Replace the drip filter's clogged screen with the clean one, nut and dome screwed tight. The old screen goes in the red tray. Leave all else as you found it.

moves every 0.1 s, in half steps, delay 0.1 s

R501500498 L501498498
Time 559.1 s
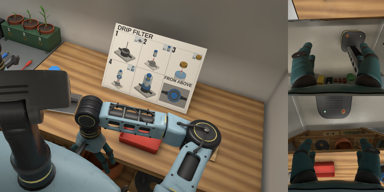C543 R479695371500600500407500537112t519434631i519566631m481566631r481434631e553647357 L408668400500600500593500463112t519566631i519434631m481434631r481566631e347618354

B502503501
B506512504
B511524509
B516535513
B521545516
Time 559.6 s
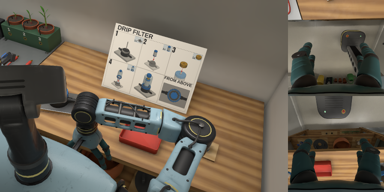C543 R474695376500600500406500535112t519434631i519566631m481566631r481434631e549647361 L402667403500600500594500465112t519566631i519434631m481434631r481566631e343618357

B524553519
B526558521
B527560522
B527559521
B526557520
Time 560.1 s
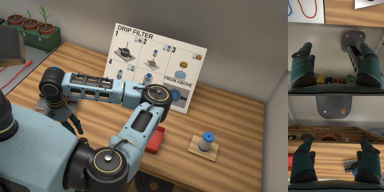C543 R445696399500600499404500529112t519434631i519566631m481566631r481434631e524647389 L372668422500600500596500471112t519566631i519434631m481434631r481566631e318618370

L503498495 B524551519
B520544516
B515533512
B510522508
B505510504
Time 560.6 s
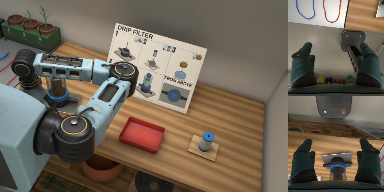C543 R422696416501600499403501523112t519434631i519566631m481566631r481434631e500647412 L347668435500600500597499477112t519566631i519434631m481434631r481566631e295618380

hold
hold
hold
hold
hold
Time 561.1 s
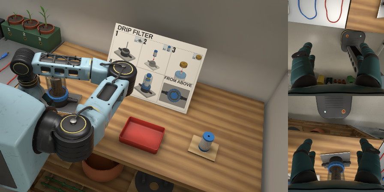C543 R421696417500600500403500523112t519434631i519566631m481566631r481434631e497647414 L347668435500600500597500477112t519566631i519434631m481434631r481566631e293618381

hold
hold
R503494497500508500500t500504500i500496500m500496500r500504500
R502486499500516500500t500512500i500488500m500488500r500512500
R501474502500534500500t500512500
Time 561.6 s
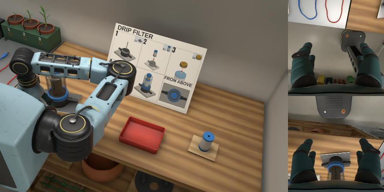C543 R421695417500600499403500523112t519435631i519565631m481565631r481435631e497647414 L346668435500600500597500477112t519566631i519434631m481434631r481566631e293618381

R501460504500550500500t500511500i500489500m500489500r500511500
R504448505500566500500t500511500i500490500m500490500r500510500
R504438505500578500500t500511500i500489500m500489500r500511500
R504432507500586500500t500511500i500489500m500489500r500511500
R504430507500590500500t500511500i500490500m500490500r500510500
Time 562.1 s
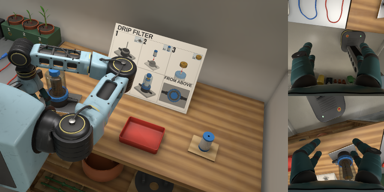C543 R421688418500600499416501554078t519454631i519548632m481548632r481452632e497643415 L346668435500600500597500477112t519566631i519434631m481434631r481566631e293618381

R504430507500590500500t500511500i500489500m500489500r500511500e501440496
R504432507500590500500t500506500i500489500m500489500r500511500e500426492
R505432509500590500500t500505499i500495499m500495499r500505499e501426489
R505436511500590500500i500495499m500495499r500505499
R507444519500590500500t500505499i500494499m500494499r500506499
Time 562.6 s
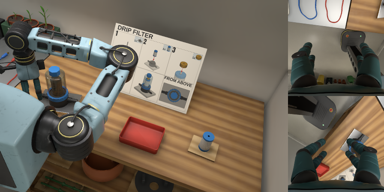C543 R422673420500600499468501595049t519468631i519533631m481533631r481467631e497632414 L346668435500600500597500477112t519566631i519434631m481434631r481566631e293618381

R508456529500590500500t500513498i500481496m500481496r500519496
R512472542502590499500t500504500i500494499m500494499r500506499
R515484552502590499500t500497501i500503501m500503501r500497501
R517492560502590499500
R518496564502590501500
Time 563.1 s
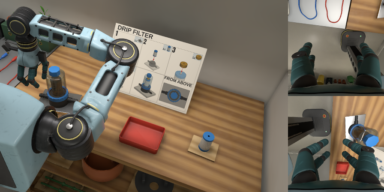C543 R423666428500600499529501596037t519473631i519526630m481526630r481474630e497626412 L346668435500600500597500477112t519566631i519434631m481434631r481566631e293618381

R518498565502590501500t500498500
R518500565502590501500
R518498565500590500500e495486497
R518498565500590500500
R518498565502590499500
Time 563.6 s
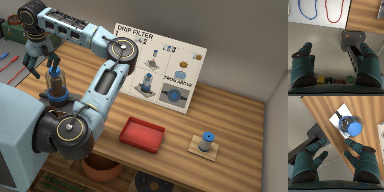C543 R427666440499600500575501566044t519470631i519529631m481529631r481470631e497624412 L346668435500600500597500477112t519566631i519434631m481434631r481566631e293618381

R518500565502588499500
R517500562502582499500
R515500554502574499500
R511498540502558499500
R508498527502542499500
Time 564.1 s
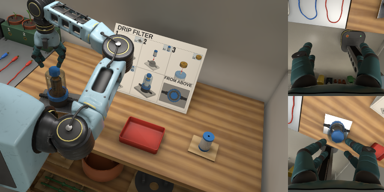C543 R430666454500600499600500509044t519470631i519530631m481530631r481470631e494623412 L346668435500600500597500477112t519566631i519434631m481434631r481566631e293618381

R506498513
hold
hold
R502500499
hold
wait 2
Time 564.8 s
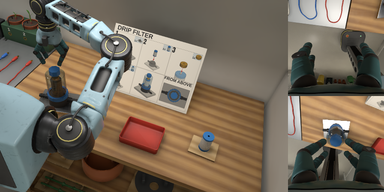C543 R431666457500600500600500495044t519470631i519530631m481530631r481470631e493622413 L346668435500600500597500477112t519566631i519434631m481434631r481566631e293618381

hold
hold
R503498495
hold
hold
R503498495
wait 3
R501504498500504500500
R501510498500506500500
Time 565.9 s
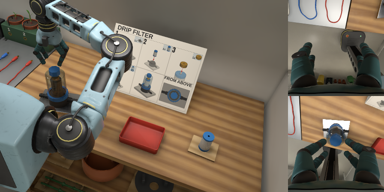C543 R431666456500600500600500495044t519470631i519530631m481530631r481470631e493622413 L346668435500600500597500477112t519566631i519434631m481434631r481566631e293618381

R501522498500510500500
R501534498500514500500t500501500i500499500m500499500r500501500
R501544498500516500500t500504500i500493499m500493499r500507499
R501552498500514500500t500501500i500499500m500499500r500501500e507516502
R501550498501512502500
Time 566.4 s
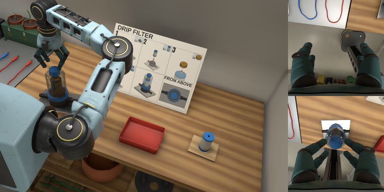C543 R431671456500600500599500487039t519472631i519527631m481527631r481473631e494624413 L346668435500600500597500477112t519566631i519434631m481434631r481566631e293618381

R501542498t500499500
R501532498
R501520498
hold
hold
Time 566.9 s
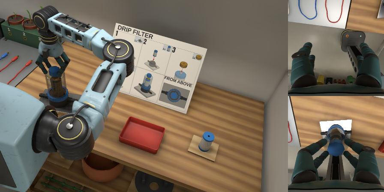C543 R431679456499600500599501483041t519471631i519528631m481528631r481472631e495627413 L346668435500600500597500477112t519566631i519434631m481434631r481566631e293618381

hold
Rt500505500i500495500m500495500r500505500
hold
R501500498t500505500i500495500m500495500r500505500
Rt500505500i500495500m500495500r500505500
Rt500505500i500495500m500495500r500505500
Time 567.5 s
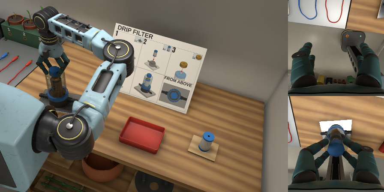C543 R431679456499600500599501483032t519476631i519524631m481524631r481476631e495627413 L346668435500600500597500477112t519566631i519434631m481434631r481566631e293618381

Rt500505500i500495500m500495500r500505500
Rt500501500i500498500m500498500r500502500
Rt500511496i500482493m500481493r500519493
Rt500522489i500466482m500466482r500534482
Rt500529484i500458472m500458472r500542472
Rt500527486i500460474m500459474r500541474
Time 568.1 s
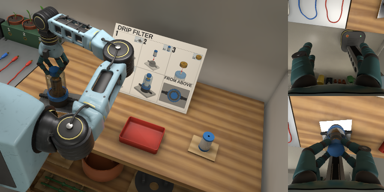C543 R431679456499600500599501483021t519482630i519518631m481519631r481481631e495627413 L346668435500600500597500477112t519566631i519434631m481434631r481566631e293618381

Rm500460474
Rt499525487
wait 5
R503496497
hold
hold
R504496499502472499500
R504496499502442499500
R504496499502404499500
R502496499500378500500e497510503
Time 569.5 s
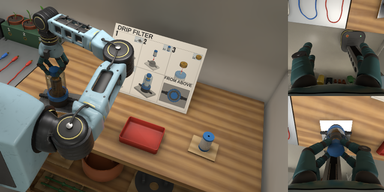C543 R431679456500600500600500494019t520483629i519518630m481518630r481481630e495628414 L346668435500600500597500477112t519566631i519434631m481434631r481566631e293618381

R502494499500362500500
R502494499500356500500
R504494499501354502500e499508502
R504494499501352502500
R503494497501352502500
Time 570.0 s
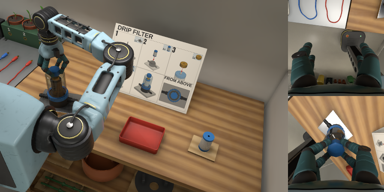C543 R431679456500600499569500573019t520483629i519518630m481518630r481481630e495630414 L346668435500600500597500477112t519566631i519434631m481434631r481566631e293618381

R503494497502352499500
R504494499500352500500e495508504
R504494499500352500500
R504494499500354500500
R504494499501354502500e500504500
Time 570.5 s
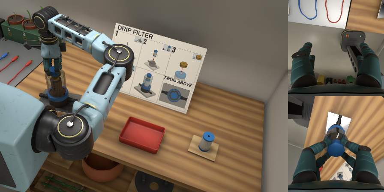C543 R431679456500600499476501597019t520483629i519518630m481518630r481481630e495632414 L346668435500600500597500477112t519566631i519434631m481434631r481566631e293618381

R504494499500354500500
R504494499500352500500
R504494499500352500500
R504494499500352500500e498502501
R504494499500354500500
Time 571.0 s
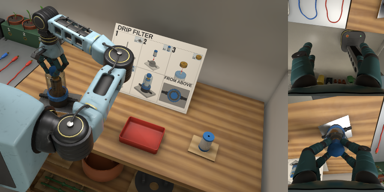C543 R431679456500600499406500534019t520483629i519518630m481518630r481482630e495634415 L346668435500600500597500477112t519566631i519434631m481434631r481566631e293618381

R504494499500354500500
R504494499500354500500
R504494499502352499500t498525488i501461474m501461474r501540474e498500501
R504494499502352499500
R504494499502356499500t499519492i501468483m501468483r501532483
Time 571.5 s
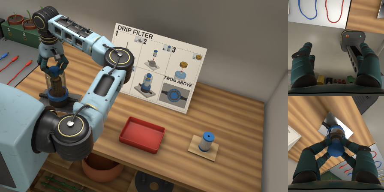C543 R431679456500600500420500440019t519483629i519518630m481518630r481482630e495635415 L346668435500600500597500477112t519566631i519434631m481434631r481566631e293618381

R504494499500368500500t500507498i500488496m500488496r500512496
R504496499500388500500t500499500i500501500m500501500r500499500
R504496499500424500500t500497500i500503500m500503500r500497500
R504496499502462499500t500495500i500504500m500504500r500495500
R503496497502512499500t500493501i500506500m500506500r500494500
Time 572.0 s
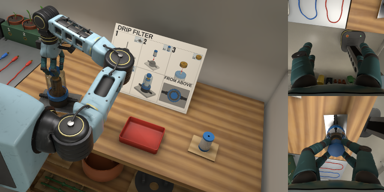C543 R431679456500600500486500401023t520481630i519520631m481520631r481480631e494636415 L346668435500600500597500477112t519566631i519434631m481434631r481566631e293618381

R501498498502556499500t499494501i500506500m500506500r500494500e496490501
R501500498500596500500i500504500m500506500r500497500
R499500498500624500500m500502500
R501500498500640500500
R501498498500648500500m500499500e496494501
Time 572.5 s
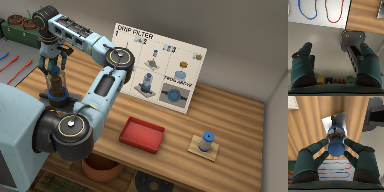C543 R431679456500600500457500410038t519474631i519527631m481528631r481473631e494635415 L346668435500600500597500477112t519566631i519434631m481434631r481566631e293618381

R501498498500650500500
R501498498500652500500
R501500498500652500500e499490498
R501500498500652500500
R501498498501652502500
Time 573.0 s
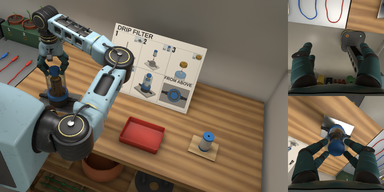C543 R431678456501600500401501489038t519473631i519527631m481527631r481473631e494634415 L346668435500600500597500477112t519566631i519434631m481434631r481566631e293618381

R501498498501652502500
R503498497501652502500e500490500
R503498497500652500500
R501498498500652500500
R501498498500652500500e501490498
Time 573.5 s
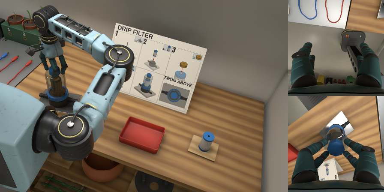C543 R431678456500600499432500573038t519473631i519527631m481527631r481473631e494632415 L346668435500600500597500477112t519566631i519434631m481434631r481566631e293618381

R501498498501652502500
R501498498501652502500
R501500498500652500500e499490498
R501500498500648500500t500504500i500495500m500495500r500504500
R501500498500634500500
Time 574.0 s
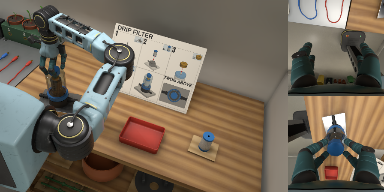C543 R431678456499600499538501593038t519473631i519527631m481527631r481473631e495631414 L346668435500600500597500477112t519566631i519434631m481434631r481566631e293618381

R501498498502614499500t500505500i500495500m500495500r500504500e498488499
R501498498502578499500t500504500i500495500m500495500r500504500
Rt500499500i500495500m500495500r500504500
Rt500499500i500495500m500495500r500499500
Rt500505499i500493498m500493498r500507498
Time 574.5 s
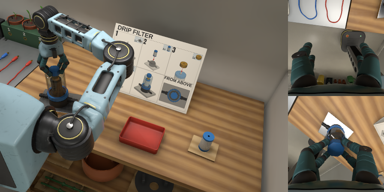C543 R431678456500600500589500546027t519478631i519521631m481521631r481478631e495629414 L346668435500600500597500477112t519566631i519434631m481434631r481566631e293618381

Rt500518494i500476490m500476489r500524490
Rt500528487i500463478m500463478r500539479
R501498498500496500500t500528486i500461475m500461475r500540476
R501498498500472500500t500524489i500464478m500464478r500536479
R501498498500444500500t499522490i500467481m500467481r500534481
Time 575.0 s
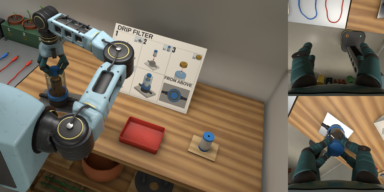C543 R431679456500600500590500544020t519481630i519517630m481517630r481481630e495629414 L346668435500600500597500477112t519566631i519434631m481434631r481566631e293618381

R501498498500408500500t499520491i500468482m500468482r500533482
R501496498501382502500i500469483m500469483r500532483e499506502
R501496498501366502500t499519492i500470484m500470484r500531484
R501496498500360500500
R501496498500358500500
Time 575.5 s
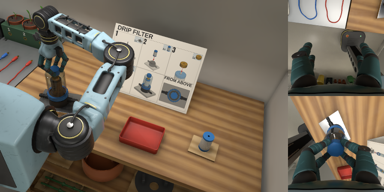C543 R431679456500600500550500586020t520481630i519517630m481517630r481481630e495630414 L346668435500600500597500477112t519566631i519434631m481434631r481566631e293618381

R501496498500358500500t499518493i500471485m500471485r500530485e495508504
R503498497500358500500
R503496497500358500500
R503496497500356500500
R503496497500356500500e495506504
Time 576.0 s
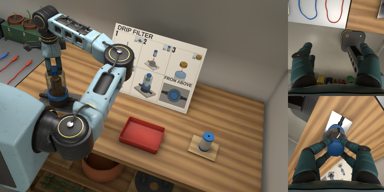C543 R431678456500600500458500591020t520481630i519518630m481517630r481481630e495632414 L346668435500600500597500477112t519566631i519434631m481434631r481566631e293618381

R503496497500356500500
R504496499500358500500
R504496499499358498500e496502501
R504496499499358498500
R504496499499356498500
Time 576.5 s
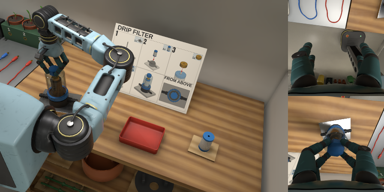C543 R431678456500600500401500516020t520481630i519518630m481517630r481481630e494634415 L346668435500600500597500477112t519566631i519434631m481434631r481566631e293618381

R504496499500356500500i501472485m501472485r501529485
R504496499500356500500e498502501
R504496499500358500500
R504496499502358499500
R504496499502358499500i501471485m501472486r501529486
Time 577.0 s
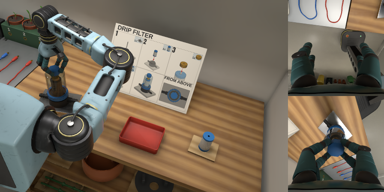C543 R431678456500600499431500427020t520482630i519518630m481518630r481481630e494635415 L346668435500600500597500477112t519566631i519434631m481434631r481566631e293618381

R504496501502356499500i501470485m501472486r501529486e500502500
R504496501502360499500t499513495i501477489m501478490r501523490
R504496501502372499500t500505498i500492497m500492497r500508497
R504496501500392500500t500499500i500501500m500501500r500499500
R504498499500426500500t500497500i500503500m500503500r500497500
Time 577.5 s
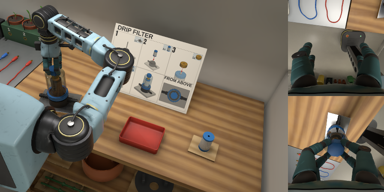C543 R431678456500600500519500402021t519481630i519519630m481519630r481481630e494636415 L346668435500600500597500477112t519566631i519434631m481434631r481566631e293618381

R504498499500464500500t500495500i500504500m500504500r500495500
R504498499502514499500t499493501i500506500m500507500r500494500
R504498499502558499500i500506500m500507500r500494500e498494501
R501498498500598500500i500504500m500506500r500497501
R501500498500626500500m500502500e496492501
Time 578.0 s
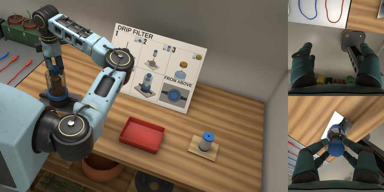C543 R431678457500600500539500408035t519474631i519526631m481526631r481474630e494636415 L346668435500600500597500477112t519566631i519434631m481434631r481566631e293618381

R499500496500642500500
R501500498500648500500m500499500e501488498
R501498498500652500500
R501498498500652500500
R501498498500652500500
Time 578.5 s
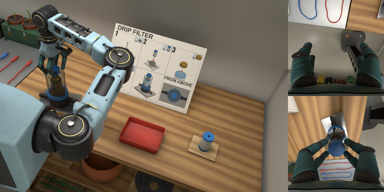C543 R431678456501600500450500413038t519473631i519527631m481528631r481473631e494635415 L346668435500600500597500477112t519566631i519434631m481434631r481566631e293618381

R501500498500652500500
R501500498500652500500e501492498
R501500498501654502500
R501498498500654500500
R501498498500654500500
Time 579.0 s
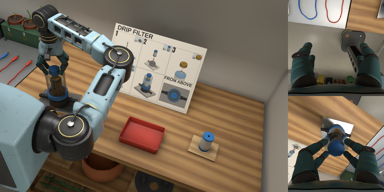C543 R431678456501600499400501499038t519473631i519527631m481528631r481473631e494634415 L346668435500600500597500477112t519566631i519434631m481434631r481566631e293618381

R501498498500652500500e501490498
R501498498500652500500
R503498497502652499500
R503498497502652499500
R501498498502652501500e503490497
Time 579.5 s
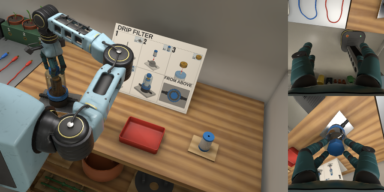C543 R431678456500600499448501585038t519473631i519527631m481528631r481473631e494632415 L346668435500600500597500477112t519566631i519434631m481434631r481566631e293618381

R501500498501652502500
R501500498501652502500
R501500498500650500500t500505500i500496500m500496500r500505500e498486499
R501498498500638500500
R501498498500616500500t500505500i500496500m500496500r500506500
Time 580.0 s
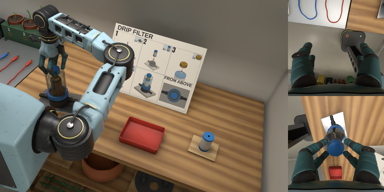C543 R431678456500600500547501588037t519474631i519527631m481527631r481474631e495630414 L346668435500600500597500477112t519566631i519434631m481434631r481566631e293618381

R501498498500578500500t500502500i500496500m500496500r500505500
Rt500499500i500496500m500496500r500500499
Ri500496500m500496500r500499500
Ri500496500m500496500
R501500498i500496500m500496500
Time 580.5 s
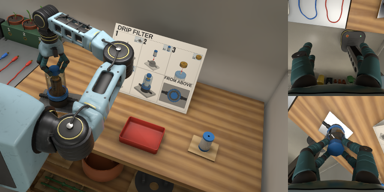C543 R431678456500600500585500553029t519477631i519521631m481521631r481478631e495629414 L346668435500600500597500477112t519566631i519434631m481434631r481566631e293618381

Ri500496500m500501500
R501500498501496502500t500505499i500493498m500493498r500508498
R499500498500472500500t500513496i500483493m500482493r500520493
R499500498500442500500t500516494i500478490m500477490r500524490
R499498498500408500500t500513495r500523491e498504501
R501498498500382500500t500513495i500477489m500478490r500523490
